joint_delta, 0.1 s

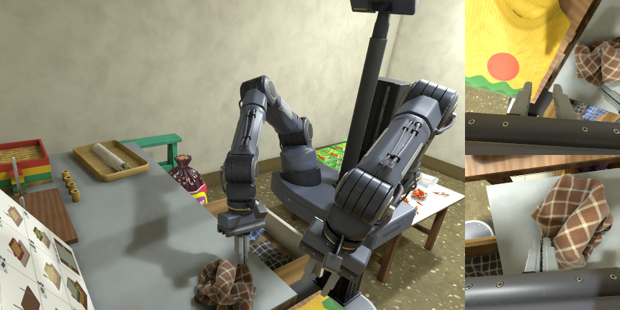R joints -25 63 9 63 -18 53 -47, 562 123 842, 8 26 -96, 100 -8 6, 2. L joints 5 36 -14 69 0 74 4, 548 329 927, 0 -21 -98, 35 -92 19, 32. Torso joints 444. Base. Camera 997 604 1390, -57 -72 -39, -80 59 7

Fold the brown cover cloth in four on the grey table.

R540480525524515475463501 L483504497516496481526500 B500500500
